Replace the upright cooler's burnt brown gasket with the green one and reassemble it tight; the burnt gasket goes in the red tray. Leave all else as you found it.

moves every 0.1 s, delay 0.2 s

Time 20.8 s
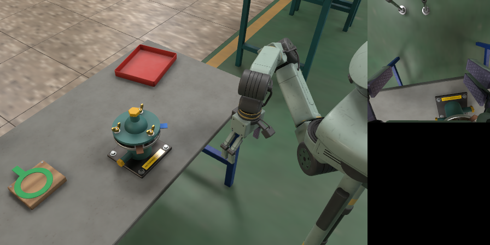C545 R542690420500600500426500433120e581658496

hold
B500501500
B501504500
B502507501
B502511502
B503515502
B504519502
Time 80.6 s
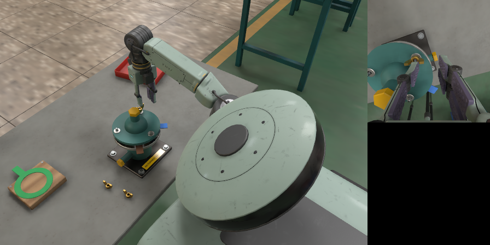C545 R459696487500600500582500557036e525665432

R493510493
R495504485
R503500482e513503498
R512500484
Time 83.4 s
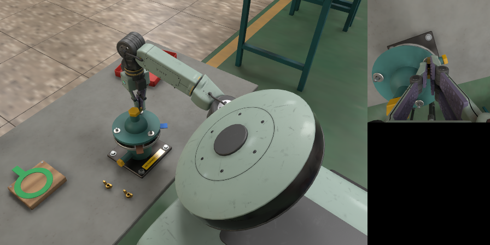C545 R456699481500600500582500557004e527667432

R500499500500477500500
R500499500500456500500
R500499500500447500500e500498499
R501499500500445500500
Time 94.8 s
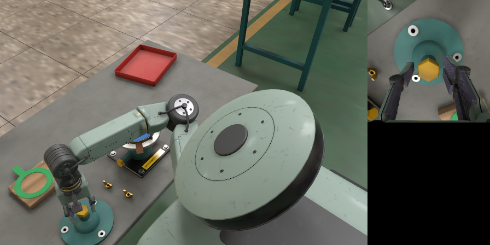C545 R418724389500600500408500461054e495667435

R521475544500508500500
R524481551500509499500
R526483554500511499500
R527484555501512500500
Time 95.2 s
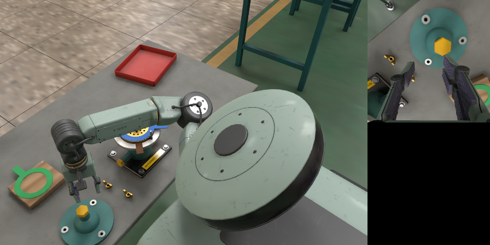C545 R425711404499600500405499470045e511667435

R526484555501513500500
R527484556501514499500e528496492
R527484555500513499500
R526485554500512499500
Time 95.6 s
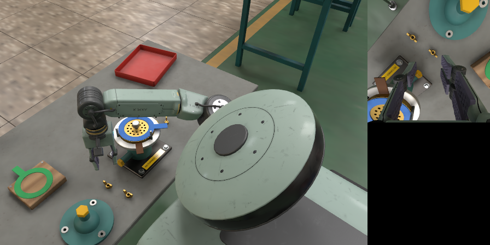C545 R438703431500600500400500491045e525667433

R526487555501511500500
R525490555501510500500
R521501544501508499500
R515513532501505499500
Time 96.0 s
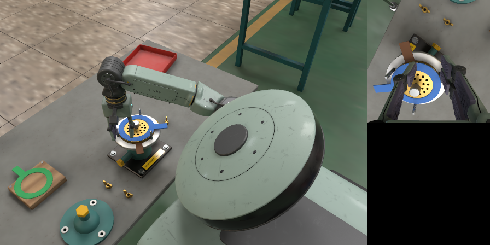C545 R449698452499600499400499506045e532667431

R507521518
R502522506
R500514500
R499506500501500500460
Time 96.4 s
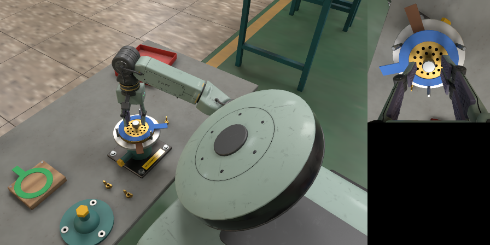C545 R455703463500600499401500512045e534672431

R499501500501500500460
R500501499500500500460
R500500499500500500462
hold
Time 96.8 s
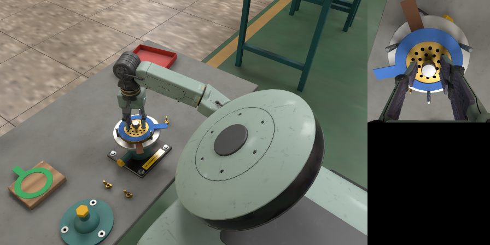C545 R454706463500600500401500512034e534672432

hold
hold
hold
hold
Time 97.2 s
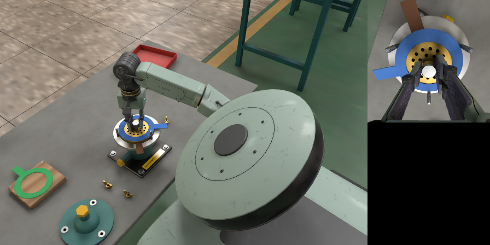C545 R454706463500600500401500512024e534672432

hold
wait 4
R500489500
R500478500
R500467500
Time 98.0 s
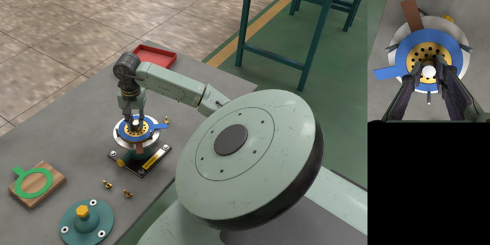C545 R454706463500600500401500512024e534672431

R500460499
R500460499
R500462500
R500466500
